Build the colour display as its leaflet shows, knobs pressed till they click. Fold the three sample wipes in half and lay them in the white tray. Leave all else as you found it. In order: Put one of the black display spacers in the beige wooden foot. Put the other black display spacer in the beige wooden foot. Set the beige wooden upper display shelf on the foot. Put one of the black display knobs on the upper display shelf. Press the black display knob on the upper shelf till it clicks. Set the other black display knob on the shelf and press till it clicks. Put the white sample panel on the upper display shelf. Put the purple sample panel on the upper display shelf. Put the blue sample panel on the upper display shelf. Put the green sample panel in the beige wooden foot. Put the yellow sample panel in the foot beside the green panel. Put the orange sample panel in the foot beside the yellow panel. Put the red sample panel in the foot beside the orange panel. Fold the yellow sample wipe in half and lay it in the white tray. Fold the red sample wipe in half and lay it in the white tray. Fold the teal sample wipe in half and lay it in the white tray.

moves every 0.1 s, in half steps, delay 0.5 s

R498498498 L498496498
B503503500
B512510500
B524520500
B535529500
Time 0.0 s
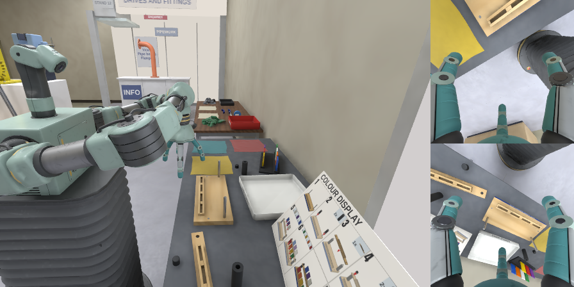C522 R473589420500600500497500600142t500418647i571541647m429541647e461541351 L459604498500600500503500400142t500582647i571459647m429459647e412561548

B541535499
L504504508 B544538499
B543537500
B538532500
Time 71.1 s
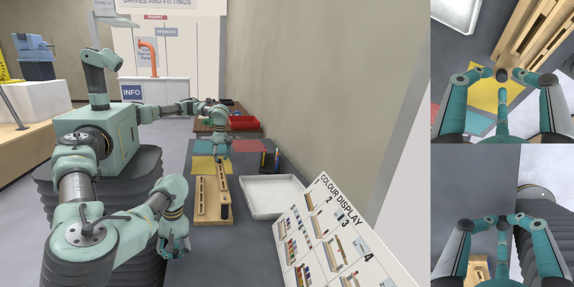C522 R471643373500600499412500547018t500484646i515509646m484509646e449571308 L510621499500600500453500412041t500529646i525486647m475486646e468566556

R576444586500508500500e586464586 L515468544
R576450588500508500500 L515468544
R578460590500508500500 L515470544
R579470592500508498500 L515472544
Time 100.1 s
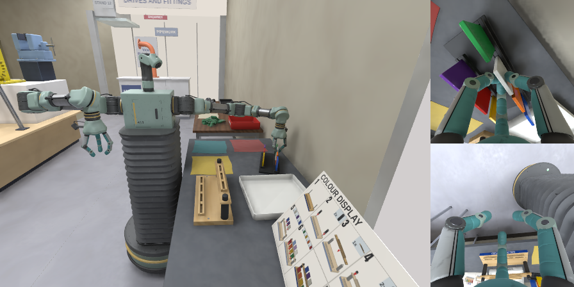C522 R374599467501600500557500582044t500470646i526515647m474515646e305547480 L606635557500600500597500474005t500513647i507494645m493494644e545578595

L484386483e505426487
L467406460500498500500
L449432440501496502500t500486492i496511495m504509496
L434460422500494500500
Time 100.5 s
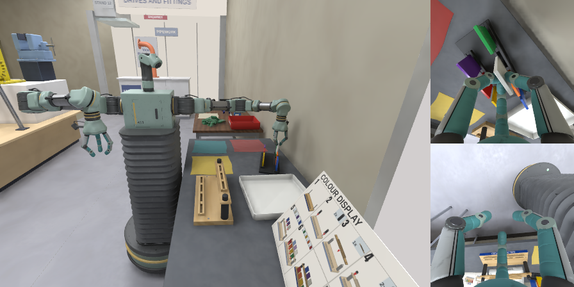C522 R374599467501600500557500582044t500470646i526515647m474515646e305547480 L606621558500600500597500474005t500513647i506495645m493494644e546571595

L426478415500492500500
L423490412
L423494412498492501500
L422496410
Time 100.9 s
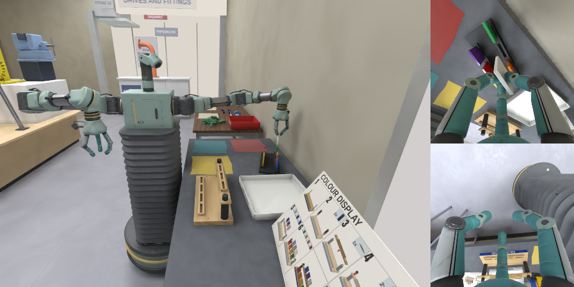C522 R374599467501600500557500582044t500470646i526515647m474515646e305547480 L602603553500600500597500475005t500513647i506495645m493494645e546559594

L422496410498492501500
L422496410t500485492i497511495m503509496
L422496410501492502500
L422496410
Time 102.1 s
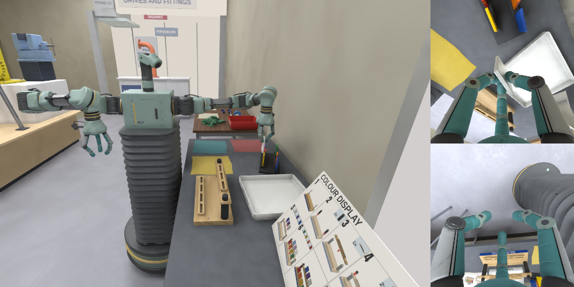C522 R374600466501600500557500582044t500470646i526515647m474515646e305547480 L568601511500600500599500486005t500514647i507495645m493495644e551561578

L422496410498494501500
L420496411498494501500
L420496411498494501500e484502396
Re502498499 L420496411500492500500e479500395
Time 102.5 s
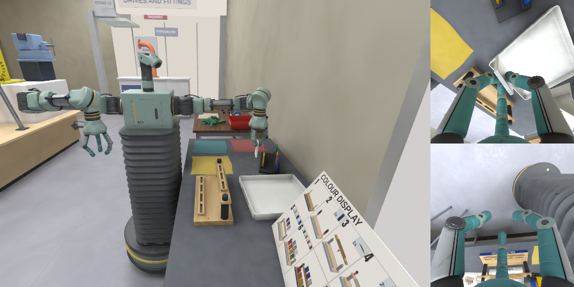C522 R374599467501600500557500582044t500470646i526515647m474515646e305547480 L556601496500600501599500489005t500514647i507495645m493495644e552562565

L422496410500492500500
L422496410
L422496410498494501500
Re502500499 L422494410498494501500e458490398
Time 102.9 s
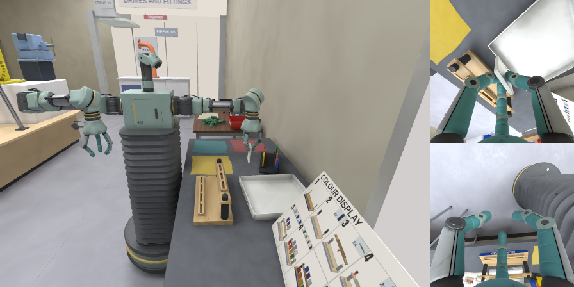C522 R374599467501600500557500582044t500470646i526515647m474515646e305547480 L542601480500600500600500494005t500514647i507495645m493495644e551564546

L422496410498492501500
L422496410499492498500
L423496412499492498500e443484403
L432504421e447490416
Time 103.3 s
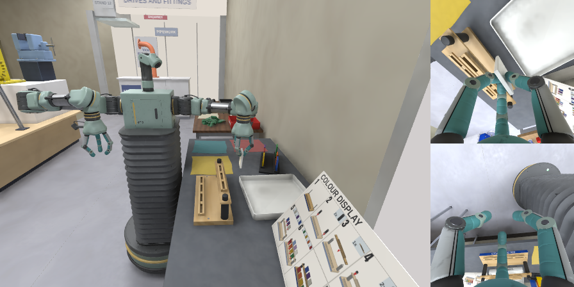C522 R374600467500600500557500582044t500470646i526515647m474515646e305547480 L532601467500600500600500497005t500514647i507495645m493495644e549564534

L443512436498496501500
L461522458
L479530479498498501500
L490524493
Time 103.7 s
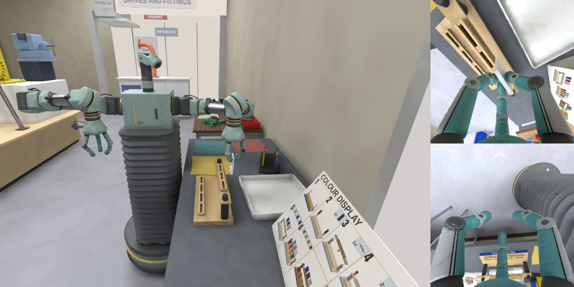C522 R374599467501600500557500582044t500470646i526515647m474515646e305547480 L520601452499600500600501501005t500514647i507495645m493495644e542562518

hold
hold
hold
hold
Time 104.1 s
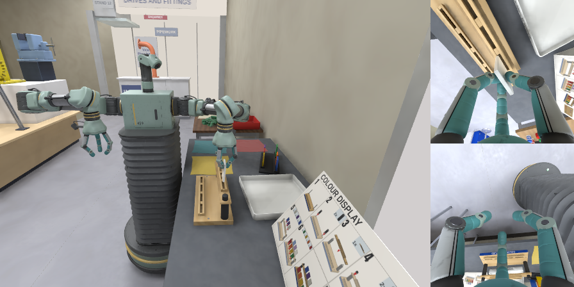C522 R374599466501600500557500582044t500470646i526515647m474515646e305547480 L512604442499600500600501503005t500514647i507495645m493495644e535562507

hold
L499498503501500497500
L499500503
L499502503502498495500
L498504501502498495500
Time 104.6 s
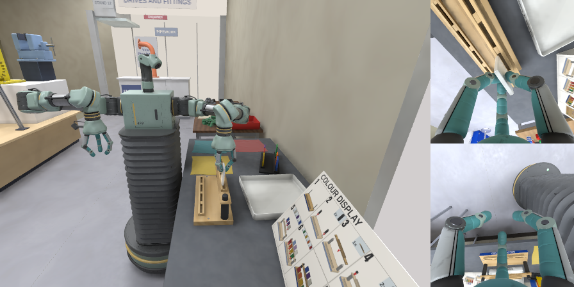C522 R374599467501600500557500582044t500470646i526515647m474515646e305547480 L511606441499600499600501504005t500514647i507495645m493495644e534564506

L498506501501496493500
L498508501501496493500
L498508501502498495500
L498508501
L498508501501500497500
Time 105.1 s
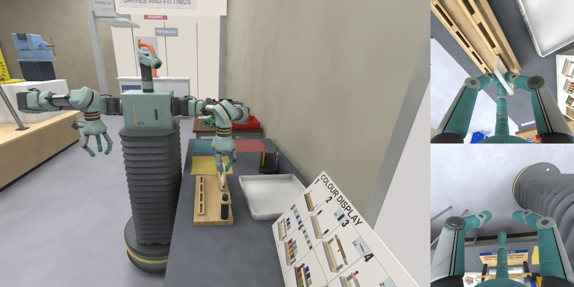C522 R374600467501600500557500582044t500470646i526515647m474515646e305547480 L511607441500600500600500504005t500514647i507495645m493495644e534564506

L499510503
L499510503
L499510503
L499508503
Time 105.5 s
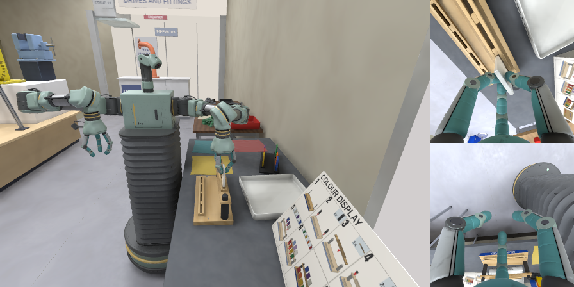C522 R374600466501600500557500582044t500470646i526515647m474515646e305547480 L511608441504600501600496506005t500514647i507495645m493495644e534564505

L497508503
L497506503
L497506503
L499504503
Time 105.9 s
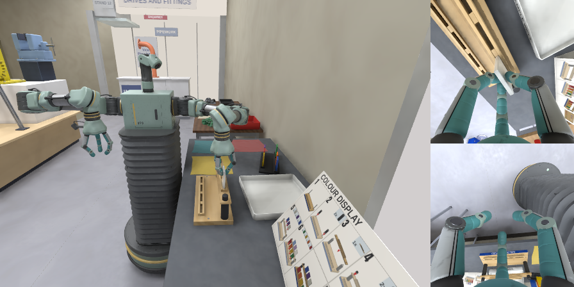C522 R374600466501600500557500582044t500470646i526515647m474515646e305547480 L511610441505600502600495506005t500514647i507495645m493495644e533565505

L499504503
hold
L499496503
hold
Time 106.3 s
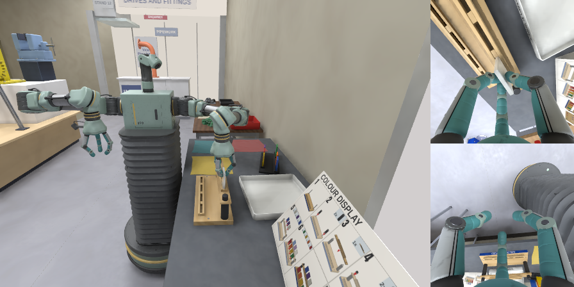C522 R374600466501600500557500582044t500470646i526515647m474515646e305547480 L511612441505600502600495506005t500514647i507495645m493495644e533566505

hold
hold
hold
hold
L496498502t500486492i496506497m504506497
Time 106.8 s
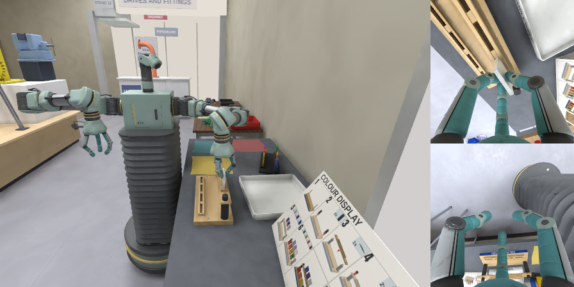C522 R374599467501600500557500582044t500470646i526515647m474515646e305547480 L511613441505600501600495506005t500514647i507495645m493495644e534566505

Lt500493497i499504499m501504499
Lt500501500i501500500m499500500
Lt500502500i502500500m498500500
Lt500503500i503499500m497499500
Lt500503500i504498500m496498500
Lt500508500i510495501m491496501
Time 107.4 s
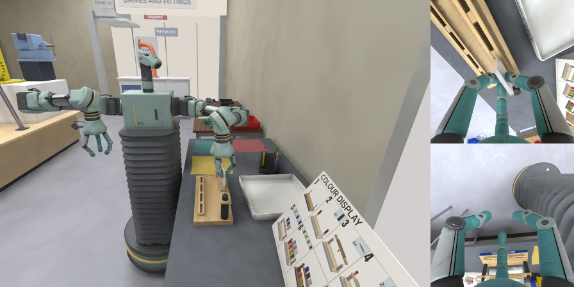C522 R374600467501600500557500582044t500470646i526515647m474515646e305547480 L512613441505600502600495506005t500513647i507495645m493495644e534566505

L499496503t500506499m492496501
Li507497501m493497501
Lm496498501
Li502499500
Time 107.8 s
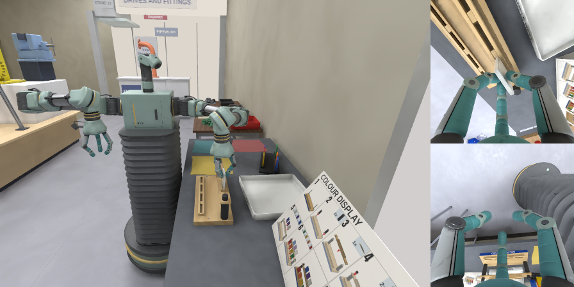C522 R374600467501600500557500582044t500470646i526515647m474515646e305547480 L511613441505600502600495506010t500517647i509494645m491493644e533566505

Lt500500501
hold
Li501500501
hold
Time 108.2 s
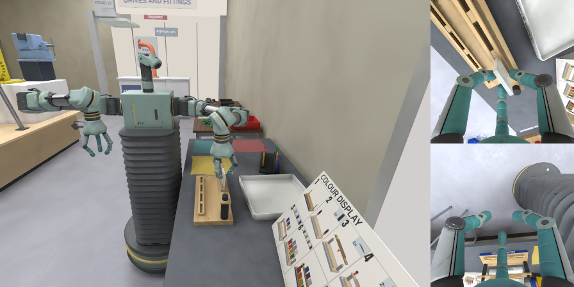C522 R374600466501600500557500582044t500470646i526515647m474515646e305547480 L511613441505600502600495506026t500523646i517489646m483490645e533566505

hold
hold
L499476503t500502500i502499500m497499501
L500454504
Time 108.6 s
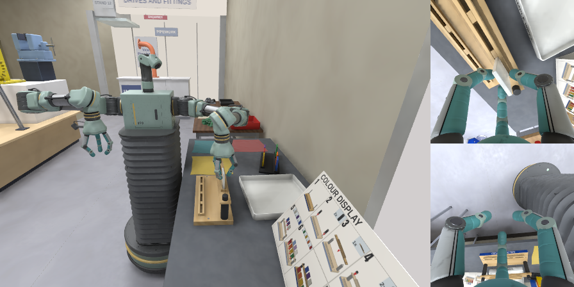C522 R374600467501600500557500582044t500470646i526515647m474515646e305547480 L511613441505600502600495506029t500523647i519489646m481489646e533566505

L507428516
L517418534
L537432562499504503500e535458552
L553458588500508504500e550472583
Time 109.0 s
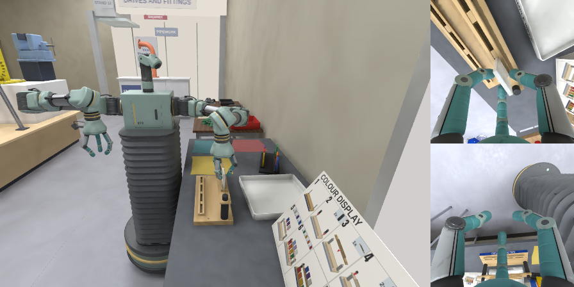C522 R374600467501600500557500582044t500470646i526515647m474515646e305547480 L511613441505600502600495506030t500523647i520489647m481489646e533566505

L565482605498508505500e559492603
L571496613500508504500
L571498613500508504500
L569500614500506504500
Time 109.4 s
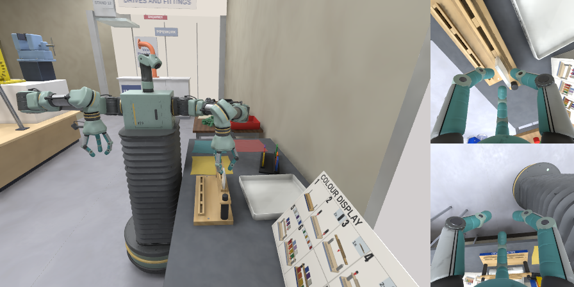C522 R374600466501600500557500582044t500470646i526515647m474515646e305547480 L513604442505600502600495506034t500525647i522488647m478488647e534561506

L567502615500506504500
L565506615499506503500
L565508615501508502500
L563510616501510502500
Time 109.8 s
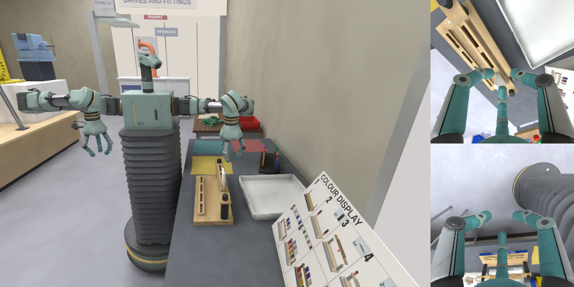C522 R374600467501600500557500582044t500470646i526515647m474515646e305547480 L522599457503600500600497502034t500525647i522487647m478488647e543558521

L563512616501510502500
L563514616500510500500
L562516617500510500500
L562516617502508499500
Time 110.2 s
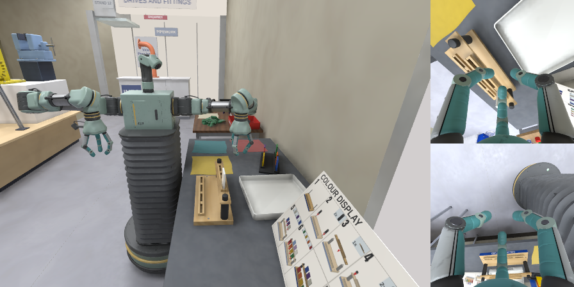C522 R374599467501600500557500582044t500470646i526515647m474515646e305547480 L533600475501600500600499498034t500525647i522487647m478488647e550561541

L562516617502508499500
L562516617502508499500
L562516617500508500500
L562514617499508498500
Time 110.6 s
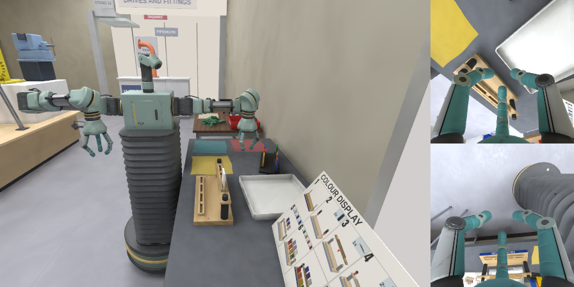C522 R374599467501600500557500582044t500470646i526515647m474515646e305547480 L544602493500600500600500493034t500525647i522487647m478488647e553565560

L562514617499508498500
L563514616499508498500
L563516616500508500500
L563516616502508499500e464498576
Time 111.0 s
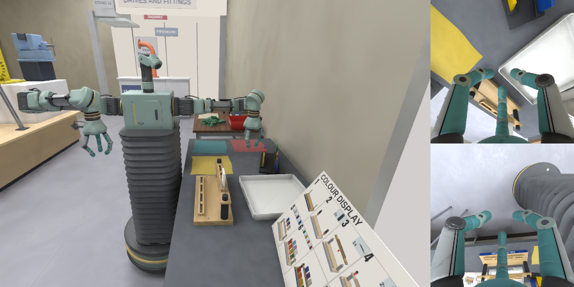C522 R374599467501600500557500582044t500470646i526515647m474515646e305547480 L554606511500600500599500488034t500525647i522487647m478488647e551568578

L562516617502508499500e465498568
L562516617502508499500e466496561
L562516617500508500500e466494557
L562518617500508500500e469494549
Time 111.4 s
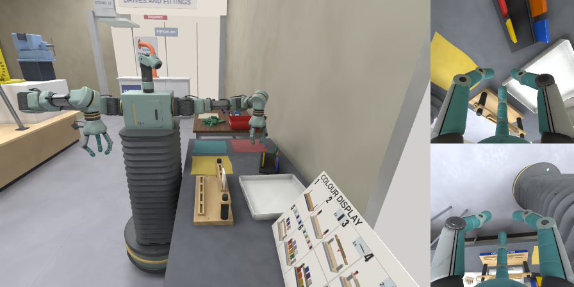C522 R374599467501600500557500582044t500470646i526515647m474515646e305547480 L564608529500600500599500484034t500525647i522487647m478488647e546568595

L560526613499508498500e472502541
L557538606e479508531
L542554580501504497500e485524520
L526568552
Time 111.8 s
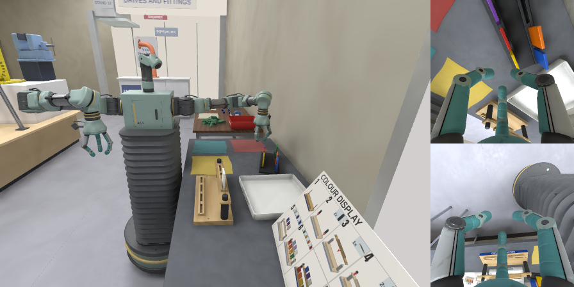C522 R374599467501600500557500582044t500470646i526515647m474515646e305547480 L574611547500600500598500479034t500525647i522487647m478488647e540568607

L512566526
L503556512
L498536505500500500500
hold
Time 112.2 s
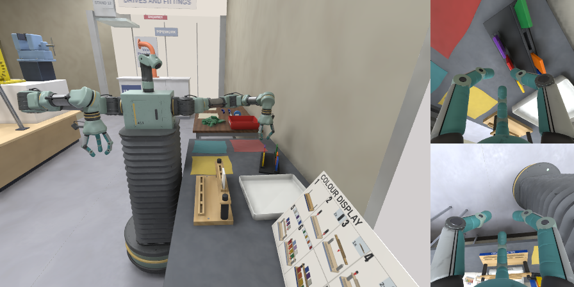C522 R374599467501600500557500582044t500470646i526515647m474515646e305547480 L584616565499600500597500475034t500525647i522487647m478488647e535567614

hold
hold
hold
L500502500
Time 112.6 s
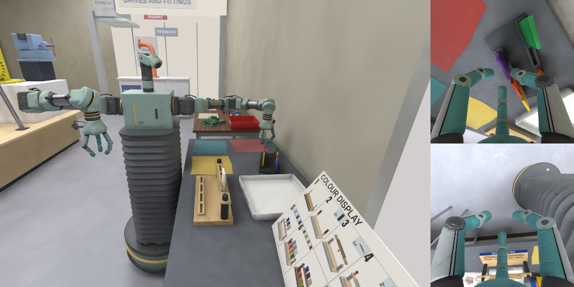C522 R374600467501600500557500582044t500470646i526515647m474515646e305547480 L588626571500600500597500474034t500525647i522487647m478488647e534573616

L500508500
L500518500499502498500
L500524500
L498528501
L498530501
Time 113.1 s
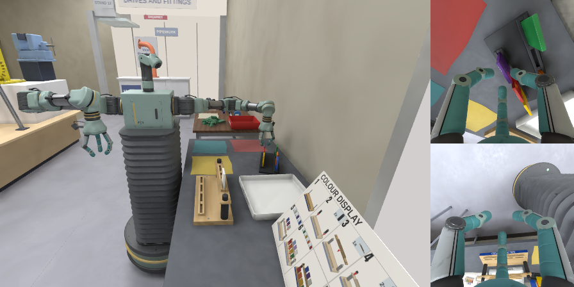C522 R374600467501600500557500582044t500470646i526515647m474515646e305547480 L588629572500600500597500474034t500525647i522487647m478488647e534574616

L499524503
L499518503
Le499514498
hold
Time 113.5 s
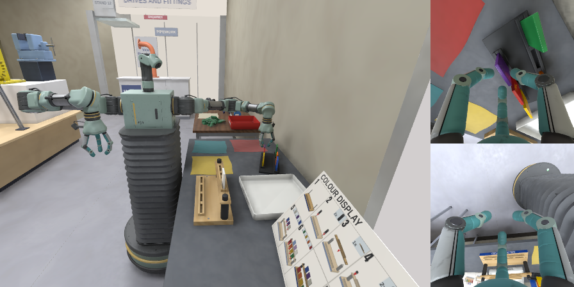C522 R374600467501600500557500582044t500470646i526515647m474515646e305547480 L588631571500600500596500474034t500525647i522487647m478488647e534575616

hold
hold
hold
Lt500495500i496502500m504502500
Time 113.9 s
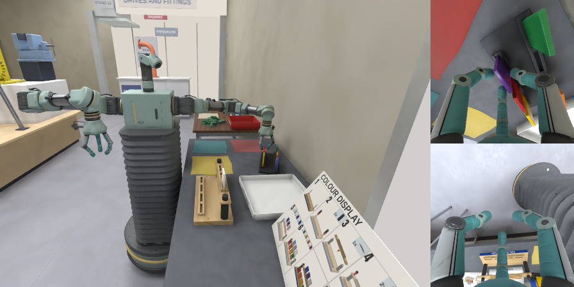C522 R374599467501600500557500582044t500470646i526515647m474515646e305547480 L588636571500600500596500473034t500525647i522487647m478488647e533578616

Lt500487500i489506500m511506500
Lt500487500i489506500m511506500
Lt500497498i496502498m504502498
Lt500494496i491505495m509505495
Lt500489495i488508493m512508493
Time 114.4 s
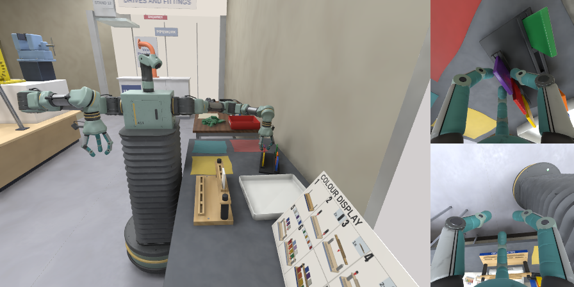C522 R374599467501600500557500582044t500470646i526515647m474515646e305547480 L588637571500600500596500473034t500525647i522487647m478488647e533579616

Lt500487495i486509492m514509492
Li490508494m510508494
Lt500488494i493508495m508508495
Lm507508495
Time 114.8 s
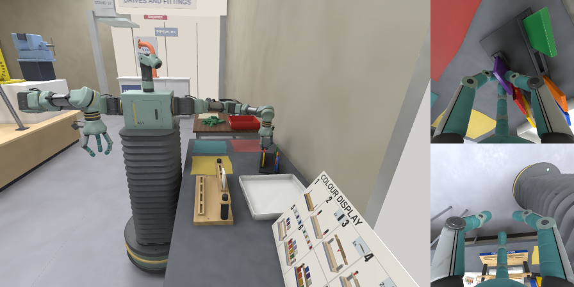C522 R374599467501600500557500582044t500470646i526515647m474515646e305547480 L588637571500600500596500473014t500514647i513492647m487492647e533579616

hold
hold
hold
Li494509495m506509495
hold
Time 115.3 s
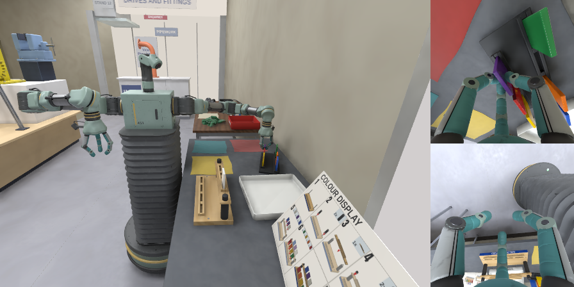C522 R374600467501600500557500582044t500470646i526515647m474515646e305547480 L588637571501600500596499473005t500513646i507494644m493494644e533579616

hold
L498490501
L498482501
L498472501i495509496m505510495
L496460502
L496434502
L497406503t500489494i491507493m510507493e506448499
L499386503e509434496
Re502498499 L497376499e507430492
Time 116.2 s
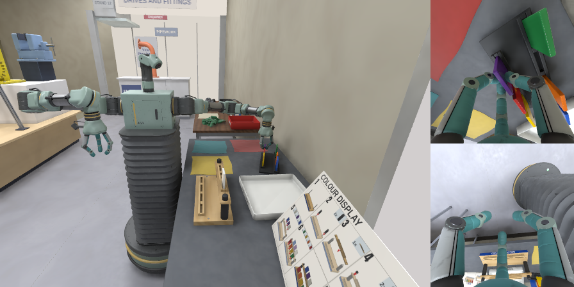C522 R374599467501600500557500582044t500470646i526515647m474515646e305547480 L588636571500600500596499473005t500513646i507494644m493494644e533579616

L491376491
L479384479
L460410455500496500500
L444438433501494502500
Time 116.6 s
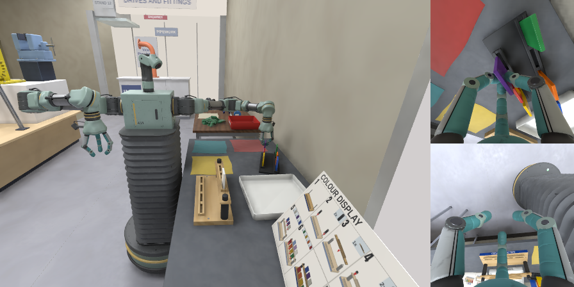C522 R374600467501600500557500582044t500470646i526515647m474515646e305547480 L588627571501600500596499473005t500513646i507494644m493494644e534573616

L431466415501490502500e517498475
L426482408498490501500e523512468
L422492406498490501500e526524464
L422494406498490501500
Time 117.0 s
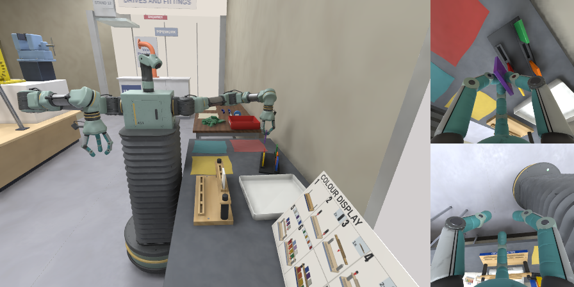C522 R374599467501600500557500582044t500470646i526515647m474515646e305547480 L588609570501600500596499474004t500513646i506494644m494494644e534562616

L420494405500490500500
L420496405500492500500e532506444
L420496405500492500500
L420496405499492503500
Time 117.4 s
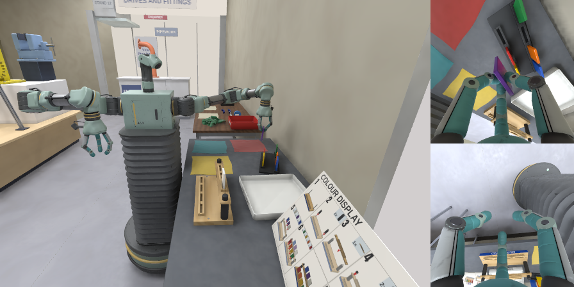C522 R374600467501600500557500582044t500470646i526515647m474515646e305547480 L578601558500600500597500478004t500513646i506494644m494494644e537559612

L422496404499490503500
L422496404498490501500
L422496404500490500500
L421496406500492500500
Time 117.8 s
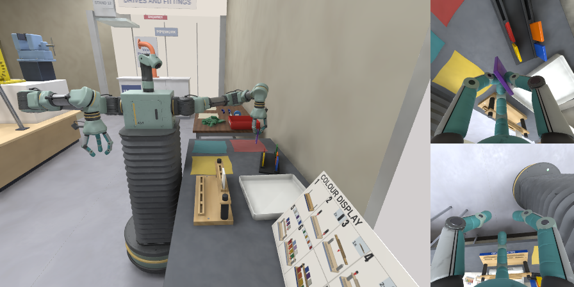C522 R374599467501600500557500582044t500470646i526515647m474515646e305547480 L566601543500600500598500483004t500513646i506494644m494494644e541562605

L421496406500492500500
L420494405498492501500
L420494405498490501500
L422494404498490501500
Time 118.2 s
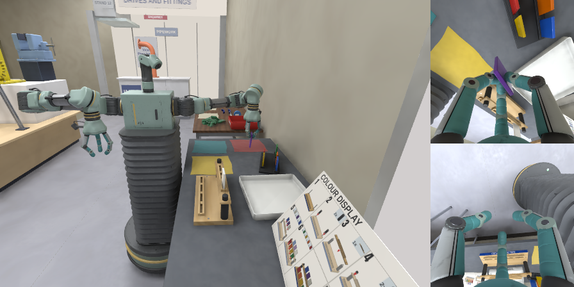C522 R374600466501600500557500582044t500470646i526515647m474515646e305547480 L554601527500600500599500488004t500513646i506494644m494494644e546563594

L422496404500490500500
L422496404500490500500
Re502498499 L422496404500490500500e492490374
L425496402500490500500
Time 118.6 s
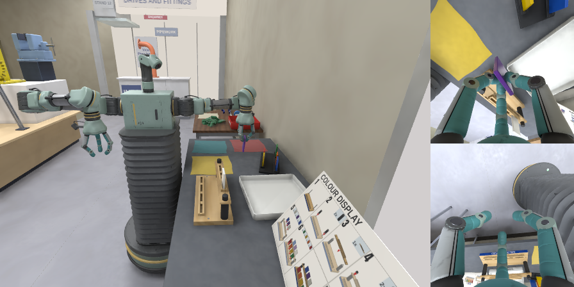C522 R374600466501600500557500582044t500470646i526515647m474515646e305547480 L542601511500600500600500492004t500513646i506494644m494494644e551564578

L431496400499492498500
L437496395499494498500
L444498391499494498500
L451500391501496497500
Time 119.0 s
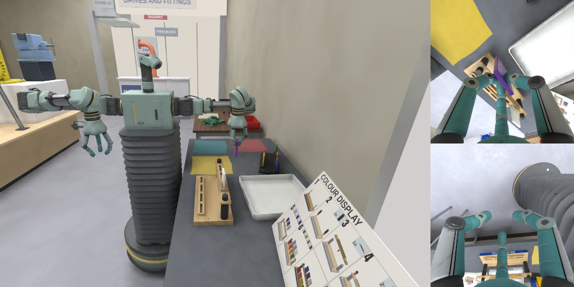C522 R374600466501600500557500582044t500470646i526515647m474515646e305547480 L530600496500600500600500498004t500513646i506494644m494494644e553564558

L458510403500496496500
L466520419
L477530449
L488534474
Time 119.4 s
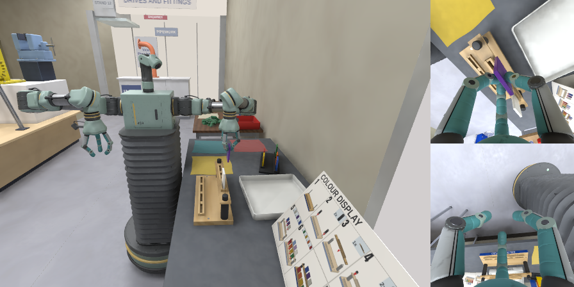C522 R374600467501600500557500582044t500470646i526515647m474515646e305547480 L519600479501600500600499503004t500513646i506494644m494494644e550562539

L495524494
hold
L498502501
hold
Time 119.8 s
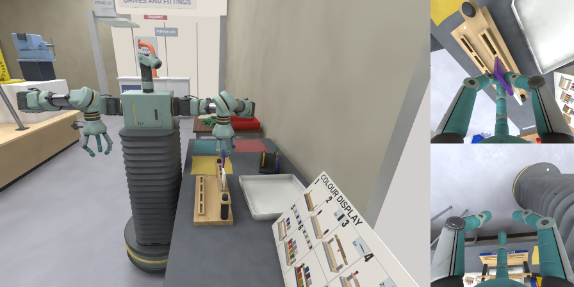C522 R374600466501600500557500582044t500470646i526515647m474515646e305546480 L512602463502600501600498505004t500513646i506494644m494494644e544561522

L498498501
hold
hold
L497498503
